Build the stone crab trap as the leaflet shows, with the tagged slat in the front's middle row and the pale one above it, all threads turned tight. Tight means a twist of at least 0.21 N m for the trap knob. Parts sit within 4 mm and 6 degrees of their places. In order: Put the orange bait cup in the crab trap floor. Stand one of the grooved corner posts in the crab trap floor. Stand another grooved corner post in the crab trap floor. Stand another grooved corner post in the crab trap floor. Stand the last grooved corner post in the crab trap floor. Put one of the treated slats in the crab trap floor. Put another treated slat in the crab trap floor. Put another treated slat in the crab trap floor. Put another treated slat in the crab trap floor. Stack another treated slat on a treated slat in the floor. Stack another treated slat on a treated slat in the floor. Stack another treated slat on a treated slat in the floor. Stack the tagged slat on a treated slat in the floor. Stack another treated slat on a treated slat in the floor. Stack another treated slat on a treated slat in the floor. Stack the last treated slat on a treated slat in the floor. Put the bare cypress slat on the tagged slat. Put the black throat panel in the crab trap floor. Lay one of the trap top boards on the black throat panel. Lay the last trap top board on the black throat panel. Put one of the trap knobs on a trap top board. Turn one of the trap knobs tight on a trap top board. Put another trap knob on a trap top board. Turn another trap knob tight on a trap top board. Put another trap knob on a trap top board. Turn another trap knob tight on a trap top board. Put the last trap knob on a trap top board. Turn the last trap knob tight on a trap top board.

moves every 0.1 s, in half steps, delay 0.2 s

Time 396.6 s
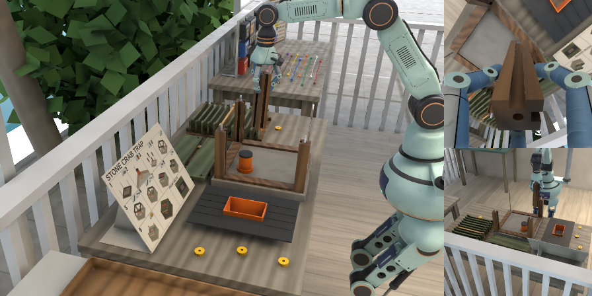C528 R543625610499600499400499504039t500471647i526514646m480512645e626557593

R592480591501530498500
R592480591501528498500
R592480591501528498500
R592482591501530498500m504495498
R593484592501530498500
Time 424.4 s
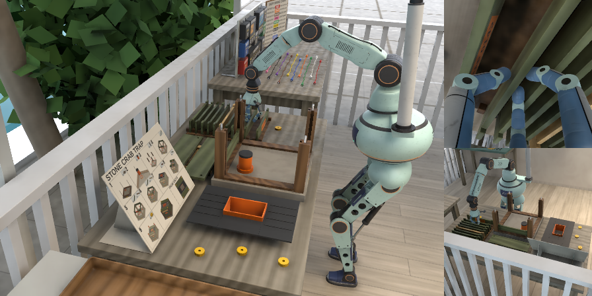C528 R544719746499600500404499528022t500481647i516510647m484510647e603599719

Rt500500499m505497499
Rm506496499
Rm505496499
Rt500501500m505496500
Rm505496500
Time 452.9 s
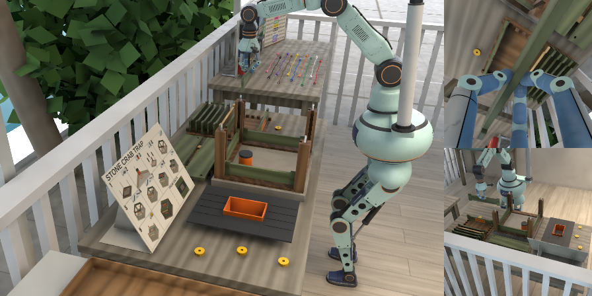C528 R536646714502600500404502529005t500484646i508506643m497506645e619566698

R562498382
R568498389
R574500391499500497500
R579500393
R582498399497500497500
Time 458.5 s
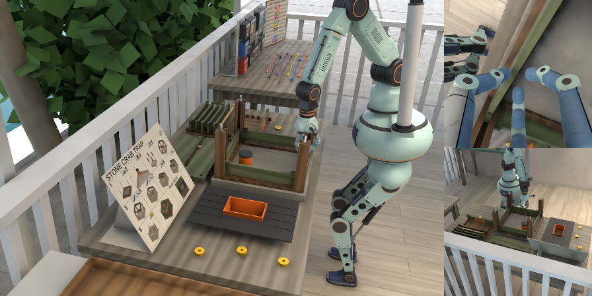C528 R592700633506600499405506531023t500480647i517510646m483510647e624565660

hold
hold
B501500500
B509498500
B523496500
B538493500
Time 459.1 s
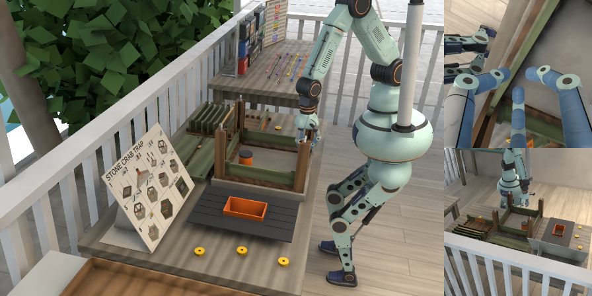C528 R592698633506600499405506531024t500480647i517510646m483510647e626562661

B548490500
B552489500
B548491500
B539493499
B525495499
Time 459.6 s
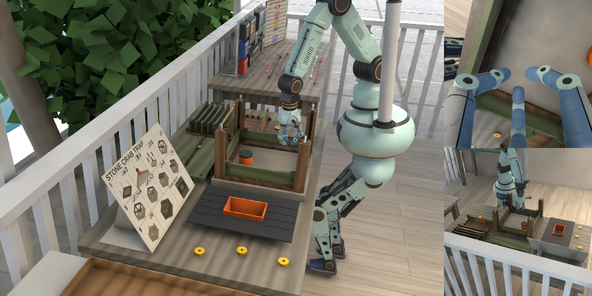C528 R573698643506600499405506531024t500480647i517510646m483510647e607562671

R505498498
hold
hold
hold
hold
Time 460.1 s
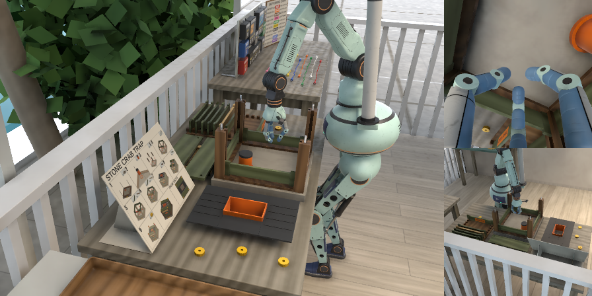C528 R563698649507600499405507531024t500480647i517510646m483510647e596562676

hold
hold
R500496500
R499472502
R497444503
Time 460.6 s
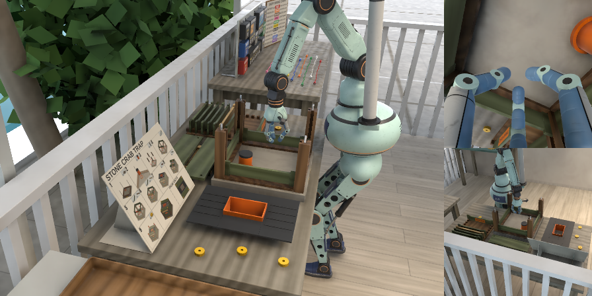C528 R563698648506600499405506531024t500480647i517510646m483510647e597562676

R495412507
R488390515
R478386530501498503500
R466390545
R450408562
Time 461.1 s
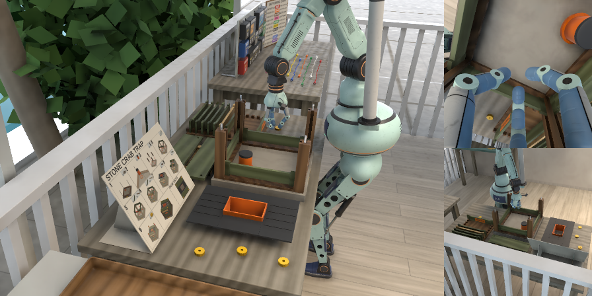C528 R562680650506600499405506531024t500480647i518510646m483510647e607553683

R438430579
R428456592502500501500
R425480600
R426498602501498503500
R429506608
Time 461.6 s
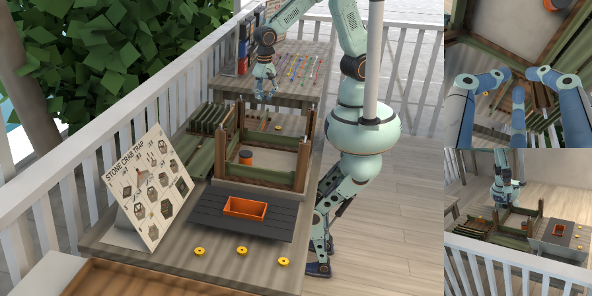C528 R548657669504600499405504530024t500480647i518510646m483510647e614548694

R434510612
R441512614
R450514618
R460516620503500503500
R472518622
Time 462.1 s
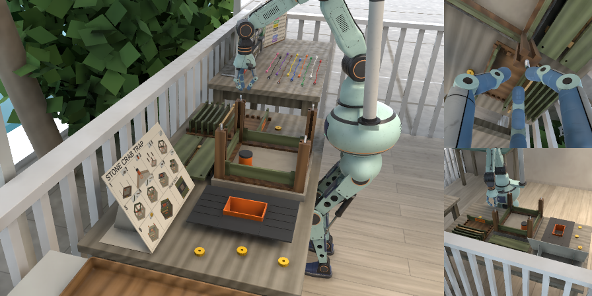C528 R529658698504600499404504529024t500480647i518510646m483510647e603554702

R482522624501498503500
R488536622
R492554615
R496578595503500503500
R497598576
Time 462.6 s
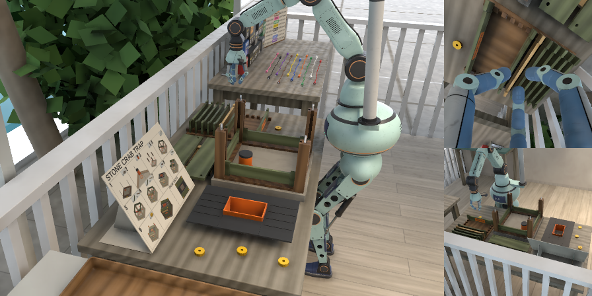C528 R522664731502600499404502528024t500480647i518510646m483510647e595561715

R499612553501498503500
R499622536501498503500
R500622522
R500616511
R500592504501500503500
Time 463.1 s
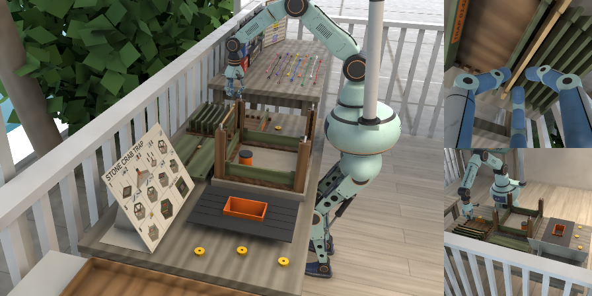C528 R521691750501600499404501528024t500480647i518510646m483510647e585575726

R502566501
R501532498
R501510498
hold
R500500500
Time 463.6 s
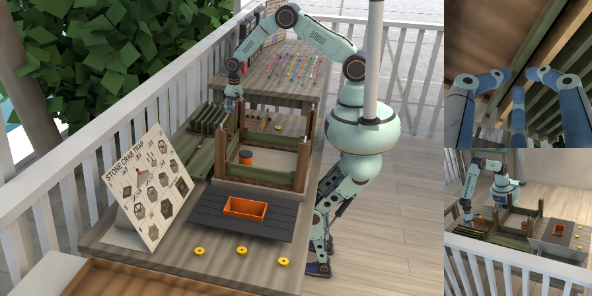C528 R521712752500600500404500528024t500480647i518510646m483510647e577588730

R500502500
R500510500
R503520499502500501500
R503524499
R500522500
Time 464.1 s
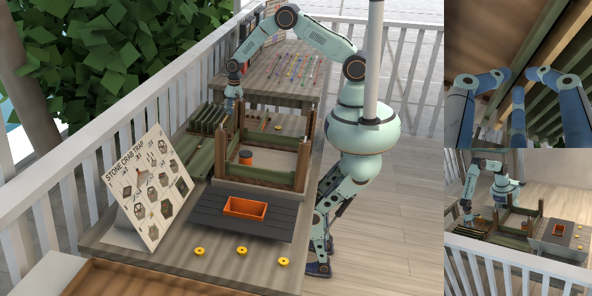C528 R521714752500600500404500528024t500480647i518510646m483510647e577588730

R500520500
R500518500
R500512500
hold
hold
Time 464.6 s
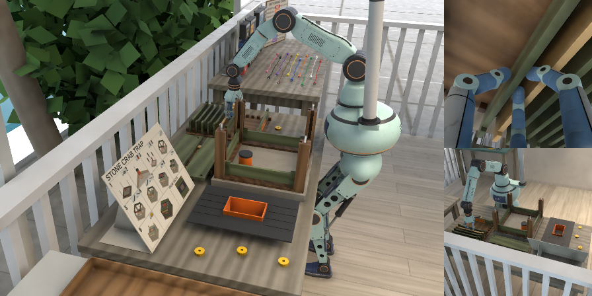C528 R521719752500600501404499528024t500480647i518510646m483510647e575592730

Rt500506500i496498500m504497500
hold
Rt500506500m504497500
Rt500500499i501500500m505497499
Rt500500499i501500500m505496499
Rm505496499
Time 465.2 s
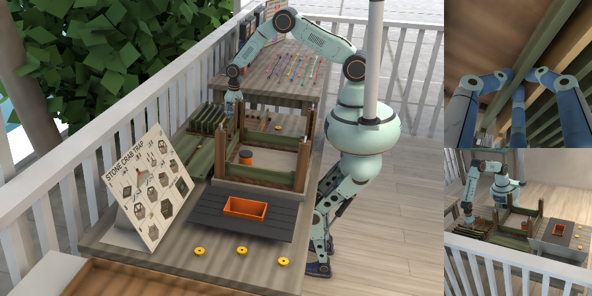C528 R521720752499600501404499528017t500485648i515509647m486509647e575592730

Rm504496500
Rm505496499
Rm505496499
Rm506495499
Rt500504498i496498498m504496497
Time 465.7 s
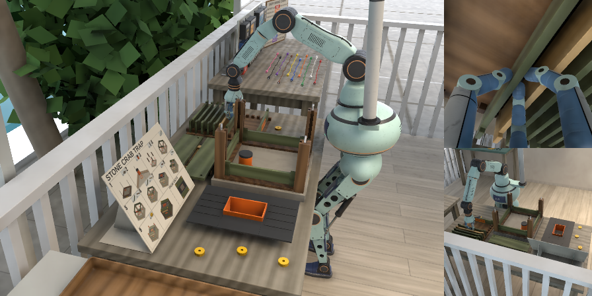C528 R521720752499600501404499528015t500483647i516509647m490507648e575592730

Rt500511495i489493494m511491492
Rt500517492i482490490m517488486
Rt500518491i484490490m518487486
R500496500i488492493m515487488
R500480500i487491492
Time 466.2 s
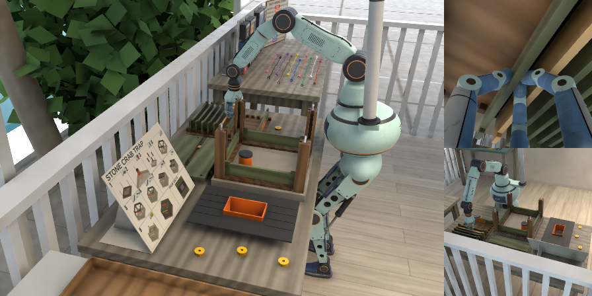C528 R521720752499600501404499528006t500484647i509506643m496506645e575592730

R500458500
R500436500
R500422500
R500430500
R500448500
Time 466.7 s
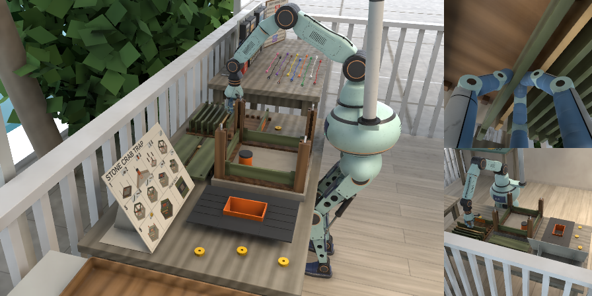C528 R521711752499600501404499528006t500484647i508506643m497506645e578586729

R500472500m514486488
hold
hold
hold
hold
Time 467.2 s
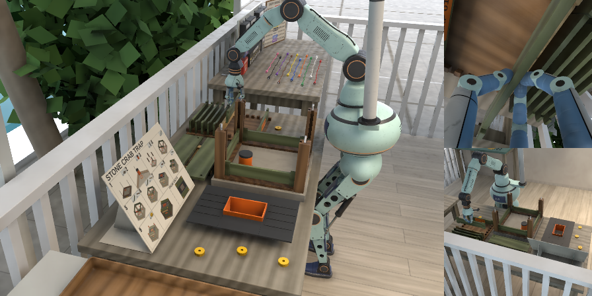C528 R521699752499600501404499528005t500484647i508506643m497506645e582579728

R495474490
R490446477t500518491m513486489
R483426450499500497500
R475418426
R466416410499500497500
R466422404
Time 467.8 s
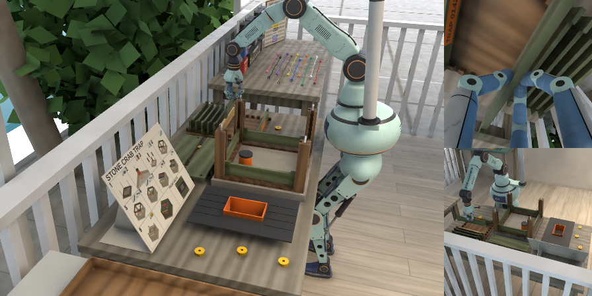C528 R519690746500600500404500528005t500485647i508506644m497506645e585574723

R467426397499500497500
R469432396
R473434391499500497500
R481438388499502497500m512485489
R491444385
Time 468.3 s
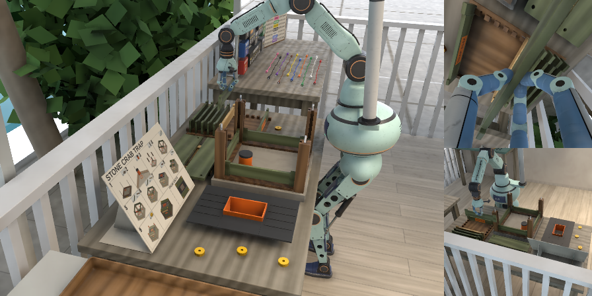C528 R511668719502600500404502528005t500485647i508506644m497506645e587568710

R498450382499500497500
R508458379
R513464377499500497500
R520472375497500497500
R523486378
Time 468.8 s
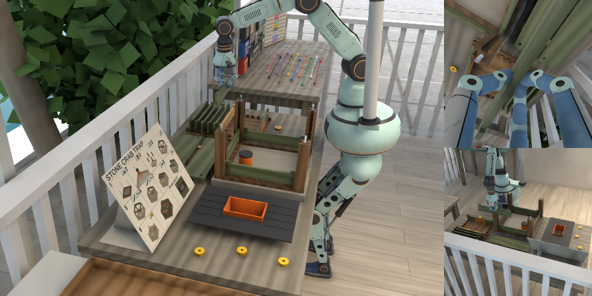C528 R509654687504600500404503528005t500484647i508506643m496506645e589565697

R522512397499500497500
R517534421
R508546458
R502544488
R500526500t501518490m511484490
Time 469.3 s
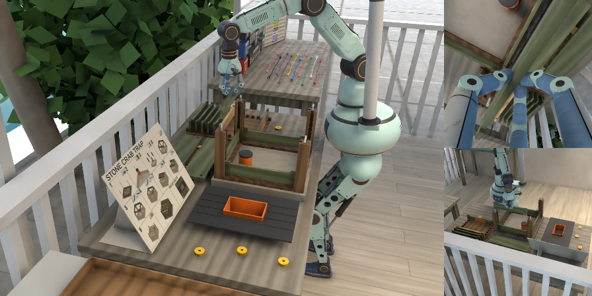C528 R515653657506600500404506528005t500484647i508506643m496506645e590566684

hold
hold
Rt500517491m516487487
R500500500
R502506501498498499500
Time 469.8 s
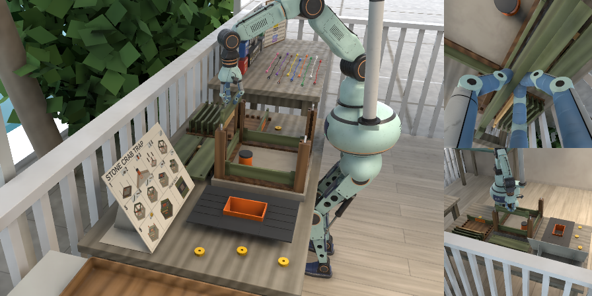C528 R515660656506600499404506528005t500484647i507506643m496506646e588568683

R502512501
R502516501500498500500
R500516500
R500512500
R500504500
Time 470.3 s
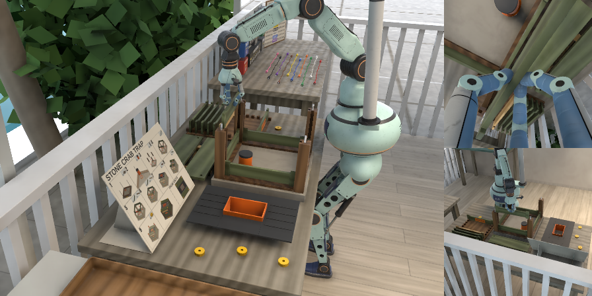C528 R515662656506600499404506527005t500484647i508506644m497506645e588568683

hold
hold
R501518498
R501536498499500502500
R501550498
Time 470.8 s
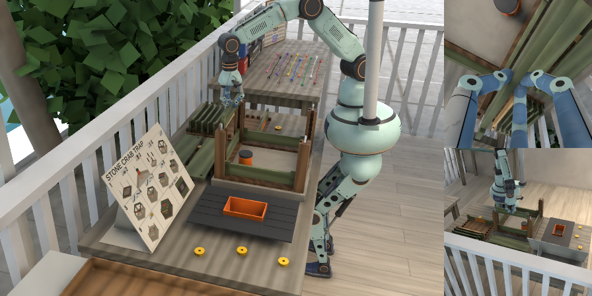C528 R515664656506600499404506527005t500484647i508506644m497506645e587569683

R500558500
R500572500
R500580500
R500576500
R502566501
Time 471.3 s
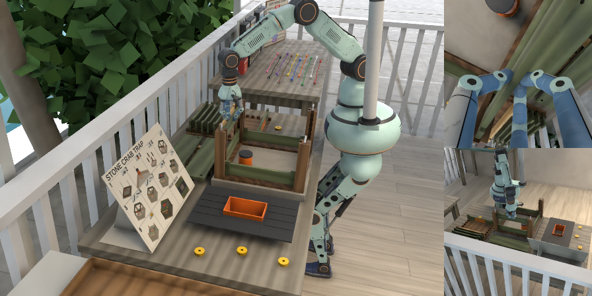C528 R515680655506600499404506527005t500484647i508506644m497506645e583574682

R502544501
R500526500t500513494i491493494m512489491
R500512500498502499500t500504498i497498498m504496497
Rt500499500i501500500m499501500
R500500500500500500500t500497500i503502500m497502500
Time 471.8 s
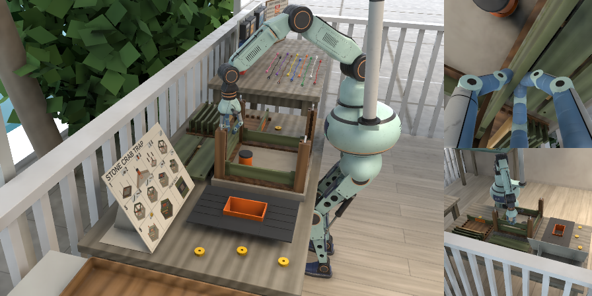C528 R515694655506600498404506527006t500484647i508506644m496506645e578581680

Rt500495500i504502500m496502500
Rt500495499i505502501m489504500
Rt500498500i505502502m488503501
Rt500501500i505501502m491502501
Rm496500501
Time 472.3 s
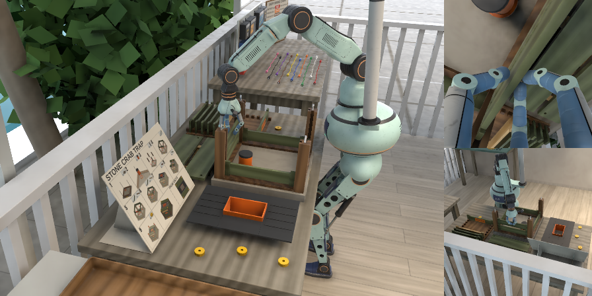C528 R515694655506600498404506528018t500478647i513509644m489509646e578581680

hold
Ri501501501
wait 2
R500474500
R499446504
R493422523
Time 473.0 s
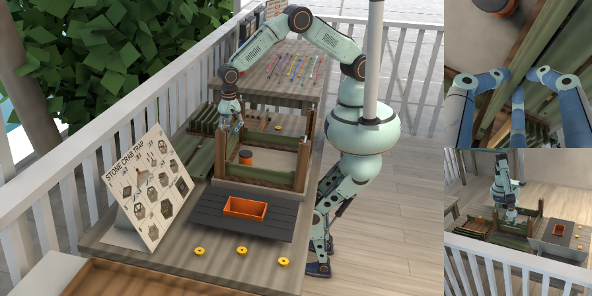C528 R515694655506600498404506528024t500480647i517510647m483510647e578581680

R484418547501500503500
R472438579
R462466603
R458490615500500500500
R461506618
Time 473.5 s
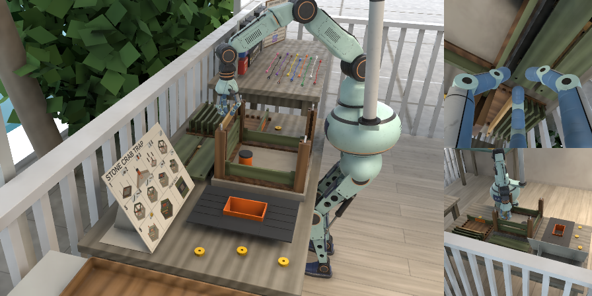C528 R511675668504600498404505528024t500480647i517510647m483510647e583573687

R467514618501500503500
R471518620
R480522619
R488526622503500503500
R497528621
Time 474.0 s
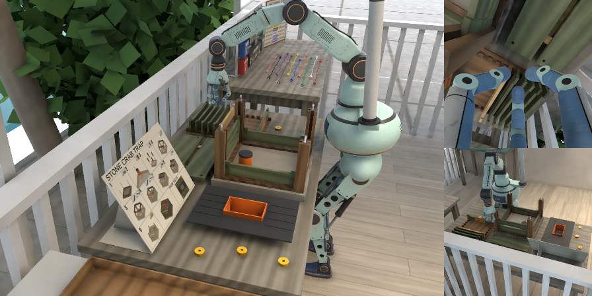C528 R501678701503600498404504528024t500480647i517510647m483510647e578578701

R504530619
R512534618
R518540616501500503500
R520550610
R520564600
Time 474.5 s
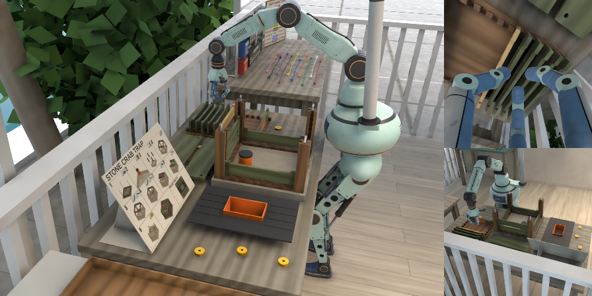C528 R502686734502600499404502528024t500480647i517510647m483510647e576583717

R514580580503500503500
R510588557
R507578531
R503558510
R500530500
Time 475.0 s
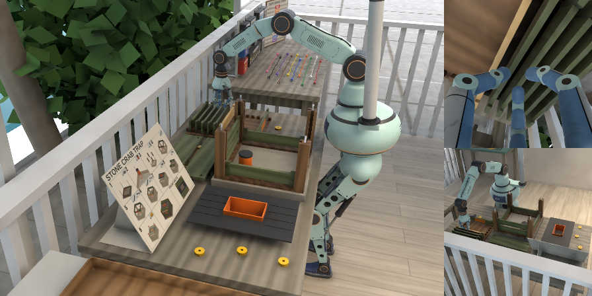C528 R506707756500600500404500528024t500480647i517510647m483510647e574595730

hold
hold
hold
R501510498
R503520499
R502524501
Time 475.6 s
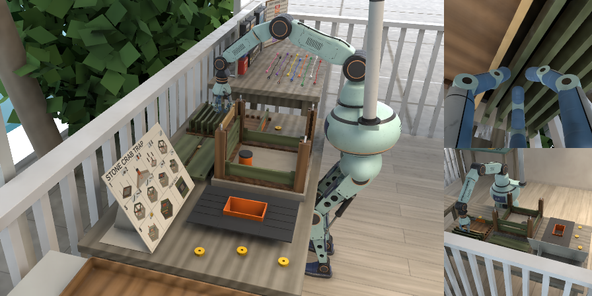C528 R506712757500600500404500528024t500480647i517510647m483510647e572599731

R499524502
R500522500
R500518500
R500512500
hold
